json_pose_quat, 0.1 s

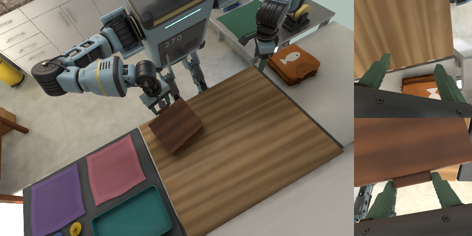R 362 -261 168, 1 -1 -100, 21 -98 1, 60. L 429 181 199, 0 0 -100, -86 50 0, 72. Base. Camera 816 -292 817, -49 8 -87, 48 86 -19
{"right": {"position": [0.362, -0.261, 0.168], "rotation": [0.006, 0.994, 0.105, 0.002], "gripper": 0.060}, "left": {"position": [0.429, 0.181, 0.199], "rotation": [0.002, 0.498, -0.867, 0.001], "gripper": 0.072}, "base": [0.000, 0.000, 0.000]}

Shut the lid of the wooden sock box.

{"right": {"position": [0.343, -0.265, 0.131], "rotation": [0.006, 0.994, 0.109, 0.002], "gripper": 0.057}, "left": {"position": [0.429, 0.182, 0.200], "rotation": [0.001, 0.498, -0.867, 0.001]}}
